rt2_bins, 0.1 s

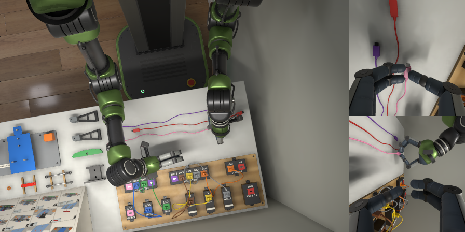R 509 -2 115, -10 95 -30, -13 28 95, 14, tips 0 -16 129, 12 15 131, -12 15 131. L 430 144 32, 3 -3 -100, 100 5 3, 4, tips 0 11 127, 12 -11 130, -12 -11 130. Base. Camera 461 -22 1401, -7 2 -100, 18 98 0

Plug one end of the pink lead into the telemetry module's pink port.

0 128 128 128 128 128 128 227 128 128 128 128 128 128 128 128 128 132 125 137 121 119 138 255 128 128 128 128 128 128 128 128 128 128 128 128
